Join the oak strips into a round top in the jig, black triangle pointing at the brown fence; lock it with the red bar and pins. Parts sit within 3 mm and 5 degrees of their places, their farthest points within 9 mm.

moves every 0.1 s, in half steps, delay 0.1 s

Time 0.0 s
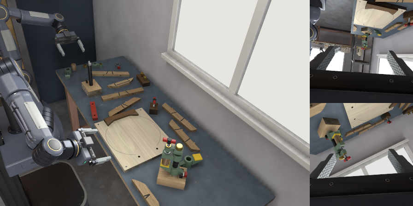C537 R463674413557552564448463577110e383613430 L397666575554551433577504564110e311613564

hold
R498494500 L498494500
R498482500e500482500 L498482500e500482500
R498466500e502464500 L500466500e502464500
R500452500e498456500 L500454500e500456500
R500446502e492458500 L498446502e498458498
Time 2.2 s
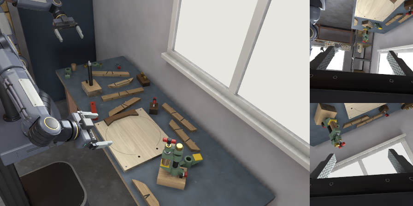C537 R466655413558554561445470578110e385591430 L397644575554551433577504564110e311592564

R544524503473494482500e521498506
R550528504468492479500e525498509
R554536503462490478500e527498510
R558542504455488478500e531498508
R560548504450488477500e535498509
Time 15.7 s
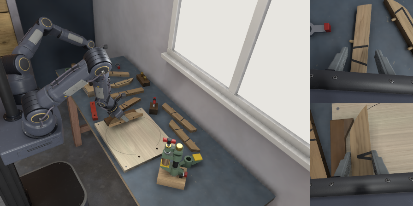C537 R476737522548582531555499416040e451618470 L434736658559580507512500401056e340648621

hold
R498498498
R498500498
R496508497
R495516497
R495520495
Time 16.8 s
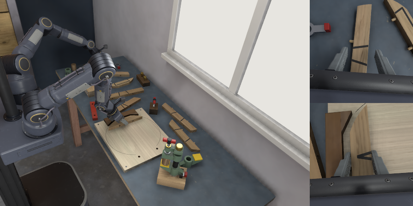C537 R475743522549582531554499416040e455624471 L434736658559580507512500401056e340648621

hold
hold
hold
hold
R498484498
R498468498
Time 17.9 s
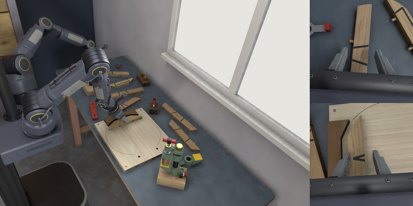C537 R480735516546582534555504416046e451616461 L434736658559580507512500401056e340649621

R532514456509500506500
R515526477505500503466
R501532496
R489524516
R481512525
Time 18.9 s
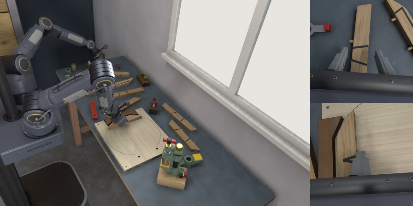C537 R479742519544582537554509416000e457625460 L434736658559580507512500401056e341648621

R486502518
hold
hold
hold
R498500498
R504496493
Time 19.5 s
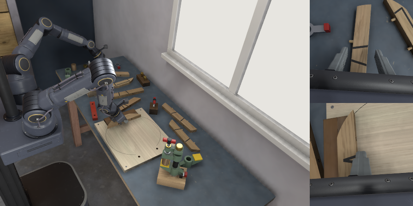C537 R478742520545582537554508416000e457625462 L434736658559580507512500401056e341649621

R507480485
R510462484
R504454493
R497458514500496500540
R490468547498490500540
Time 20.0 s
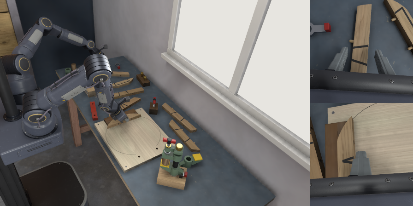C537 R479734519544582538555509417000e450616460 L434736658559580507512500401056e340648621

R484478576496486497540e478484567
R479486592495484497540e479492581
R478492596495482497537
R479498594495482497500
R476504595495482497500
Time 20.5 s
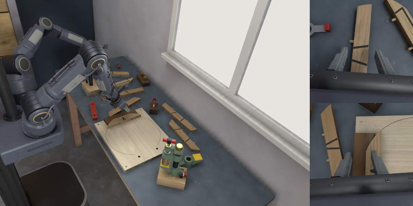C537 R475730541540582540566505425054e443614482 L434736658559580507512500401056e341648621

R477514591496482497500
R481526580496484497500
R489534551
R494534521500496498500
R500522502
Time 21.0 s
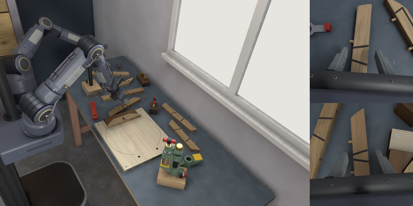C537 R470737561536583542575500434056e440620499 L434736658559580507512500401056e341648621

hold
R498500498
hold
R499502496
R501518496
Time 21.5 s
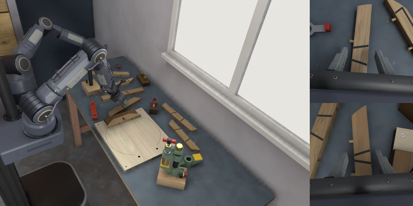C537 R470739562537583543576500434056e442622499 L434736658559580507512500401056e340648621

R500536498
R500542498498500500500e527542506
R500538498e523538505
R499524496e516524503
Re506508501
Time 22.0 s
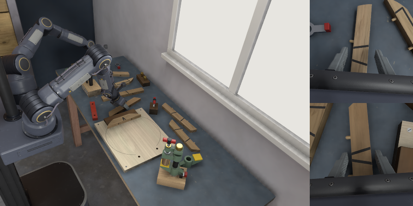C537 R471748562537583542575500434056e447630499 L434736658559580507512500401056e340648621

R500498498
R500498498502500500460
R500498498500500500460
R500498498500500500460
R498498500
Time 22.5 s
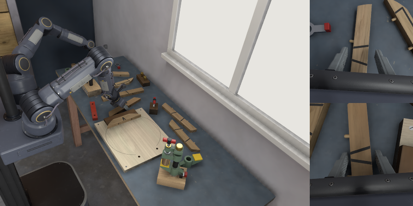C537 R471748562537583542576500434056e448630499 L434736658559580507512500401056e340648621

hold
R498498498500500500460
R498496498500500500490
R498478498500500500490
R501456494500500500490
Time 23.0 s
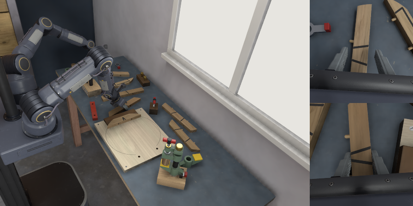C537 R471748562536583542575500434040e447629499 L434736658559580507512500401056e340648621

R503432484500502500500
R507420469500504500500
R512436441500510500500
R518464414500516500500
R523484401500516500500
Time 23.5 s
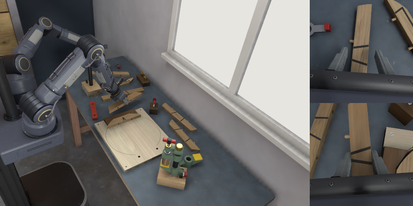C537 R473732552539583540572500430040e439614490 L434736658559580507512500401056e340648621

R524492397500516500500
R521500398500516500500
R521504398500518500500
R521512400500518500500
R519518408500514500500e529518430
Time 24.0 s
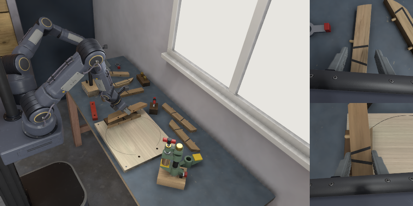C537 R479731525544583533560500420040e446612470 L434736658559580507512500401056e340648621

R513526435500510500500e531526449
R505530464500506500500e527530477
R500518488e517520495
R499504496e506506501
Re502502502
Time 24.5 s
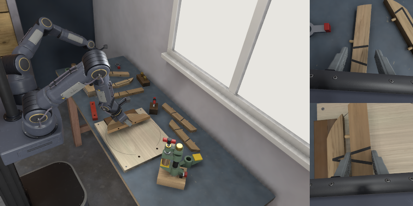C537 R481737513546583530555500416040e451617463 L434736658559580507512500401056e341648621

hold
R498500498
R498508500
R496518499
R496522497
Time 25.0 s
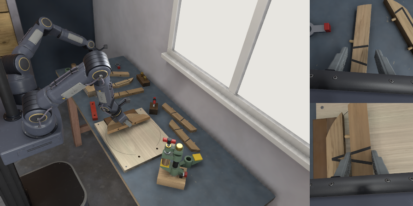C537 R481739513546583530554500416040e453619463 L434736658559580507512500401056e341648621

R496522497502502498510
R498514498500502498506
R498508498500500500500
R498502500
hold
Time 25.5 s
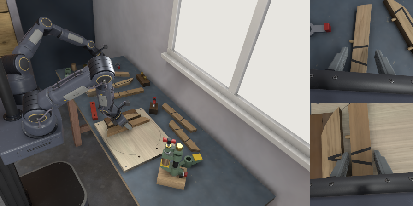C537 R481743513547583530554500416046e456623463 L434736658559580507512500401056e341648621

hold
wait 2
R498484498
R500468498
R501462496
R504468491500500500460
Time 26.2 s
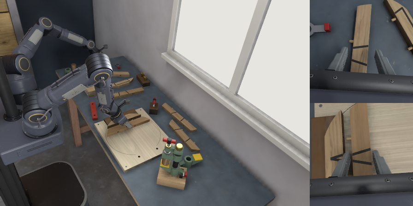C537 R481738513547583530554500416046e452618462 L434736658559580507512500401056e341648621

R522476472505500503460
R540488453509500506460
R544502448509500506500
R533514458509500506500
R519526477505500503469
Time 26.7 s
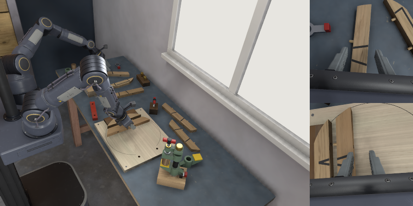C537 R490737503543583536554508416017e452618448 L434736658559580507512500401056e341648621

R501532496
R487524516
R481512525
R483504525
R486500518
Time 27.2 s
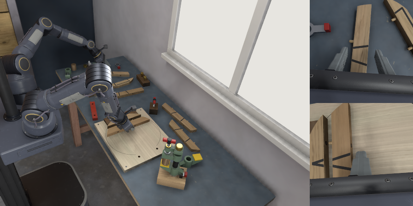C537 R487742507543583536554509416000e456624451 L434736658559580507512500401056e341648621

R491498514
R493498513
R493500513
R491500512
R487500514
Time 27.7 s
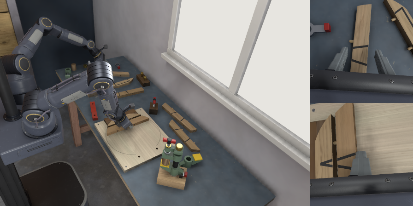C537 R486742511543583536554508416000e456623454 L434736658559580507512500401056e341648621

R482502519
R477502524
R474504525
R474504529
R471504531
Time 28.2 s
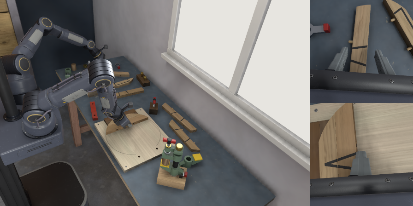C537 R484742513545583533552506415000e456623459 L435736657559581507512500401056e341648621

R471504531
hold
hold
R487502512e508512473 L497514505
R502496492e503506456 L498528508500502498500
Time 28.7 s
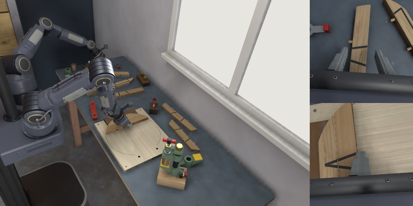C537 R484742513545583533552506415000e456623458 L435737658559580507512500401056e341650621

R508480483 L499540506
R510460482 L497544504500502498500
R508450489 L498540502500502498500
R506444501500498500540 L498530500500500498460
R511432517498500500540 L498516498500500500460
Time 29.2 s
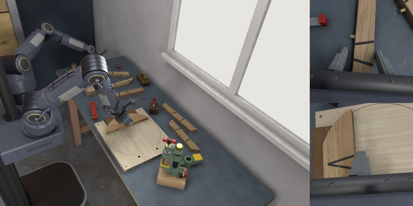C537 R487732511543583536555508417000e449614455 L434748659560579506510500401056e341659623

R517418528498500500540 L498504498500500500460
R520418533498500498540 L498498500500500500460
R518426530498500498540 L498498498500500500490
R518428532498500498531 L500498498500500500490
R521420535 L500498498500500500490
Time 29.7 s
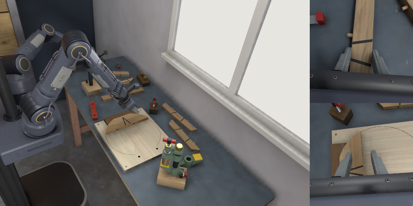C537 R492712519544583535555506416053e428599473 L434749659560580506510500401040e341660623

R523414537496500497500e418480579
R524408540e427488568 L498498498
R523414535496500497500e442496555
R514450519e469500530 Le491514504
R504486503e494502511 Le482526507
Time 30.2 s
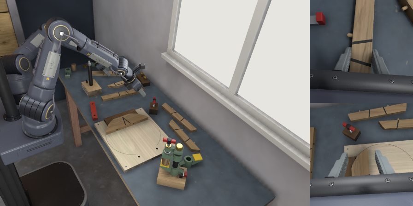C537 R497691529545583533555503416055e411596488 L434749659560580506510500401040e341660623

Re502502502 Le480530506
Le481530504
Le483534505
R507478508 L498484498
R517442526498500500500 L498460498e490486500
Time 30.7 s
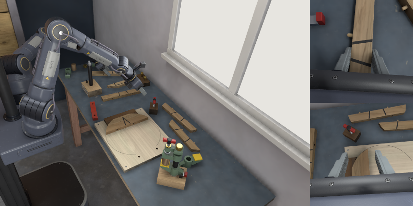C537 R498689529545583533555503416055e410596488 L434748659560580506510500401040e335667624

R522418539496500497500 L511434486e500462498
R526410544496500497500 L527422467500496500500e514436491
R525428538 L546426444500494502500e534422483
R519462526498502500500 L558444428499492504500e556428477
R512486513 L566460420499490504500e570434470
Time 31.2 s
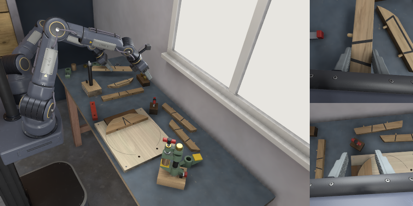C537 R504671540546584530554500416055e406599497 L443731649559581508515499401040e342650621

R503496505500500498500 L568470418500490502500e579442463
L569474412500490502500e583446456
L564478409500490502500e582450450
L557482404500490502500e580452441
L549486402500490502500e577452432
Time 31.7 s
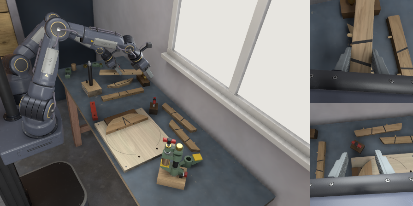C537 R505670541547583530554500416055e406599498 L461725625556582514524500403040e363634608

R498498498 L538492394500488500500e575452422
L529494392500488500500
L521500388500490500500
L511506388500490500500
L502510384500490498500
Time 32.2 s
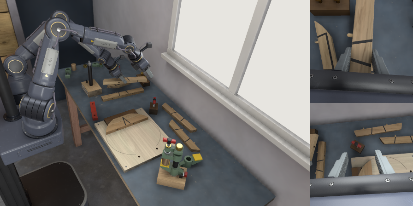C537 R505670541547583530554500416055e406599498 L469725596554582519533500406040e382621581

L495512387500488498500
L491514386500488498500
L490514390503490496500
L494512391503490496500
L500508392503490496500
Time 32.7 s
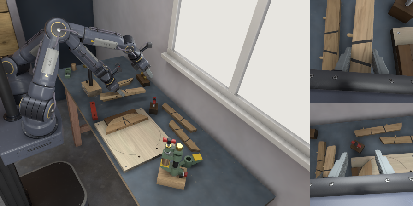C537 R505670540547583530554500416055e406599498 L468729565554581525543500409040e394619530

L504510395500492498500
L512510392500492498500
L520508392500492498500e503514474
L527504391500494498500e507518485
L534502397500496498500
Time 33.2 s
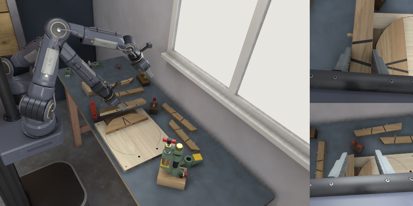C537 R505671541547583530554500416055e406599498 L472732536553579530550500413040e393623516

L543502401498496500500
L548502398498496500500
L547506403500494500500
L540512416500496498500
L528520445
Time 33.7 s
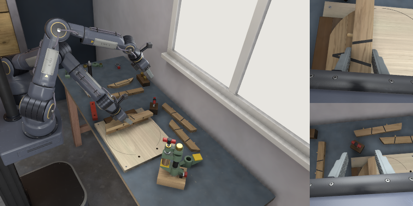C537 R505670540547583530554500416055e406599498 L484735510551580533554500416040e399636511

L514518470498500498500
L504508489
hold
hold
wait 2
R496496501 L496496501
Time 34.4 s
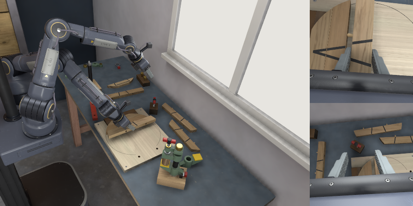C537 R505671540547583530554500416055e406599498 L487737506551580532554499416040e400640509

hold
L496496499502500500500
hold
hold
L498496502
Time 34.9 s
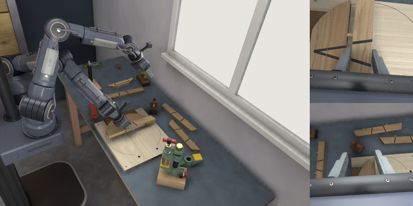C537 R505670541547583530554500416055e406599498 L486737506551579533554500416040e400640509

L496502499
L495512495500498500500
L495520493
L497522495
L498520500500500498510
L498512502500500498506
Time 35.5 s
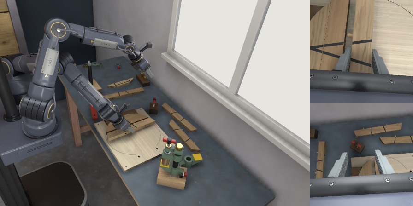C537 R505670541547583530554500416055e406599498 L486742505550580534555500417040e401645507

hold
hold
hold
hold
L498500500
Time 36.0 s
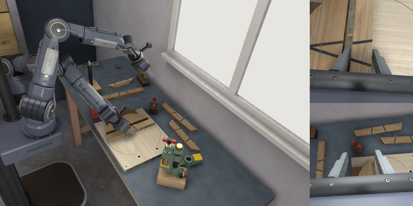C537 R505670541547583530554500416055e406599498 L486743505551579534555500417046e401645506

hold
hold
hold
L498482502
L498466502
L498462498
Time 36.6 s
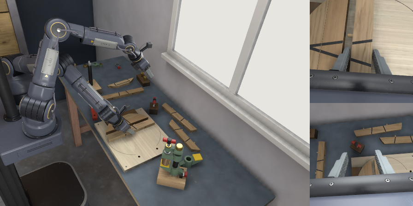C537 R505670541547583530554500416055e406599498 L486741505551579534555500417046e400643507

L502466490500500500460
L513476468504500503460
L522486445509500506460
L522502441511502506460
L516514452507502506500
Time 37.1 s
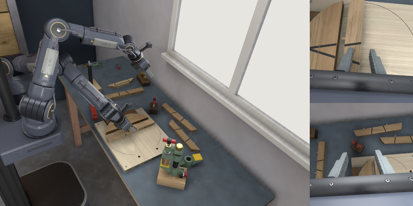C537 R505670541547583530554500416055e406599498 L490735496549579537555505417018e401650504

L505524475504500503500
L496530497
L489524516
L480512528
L482502527
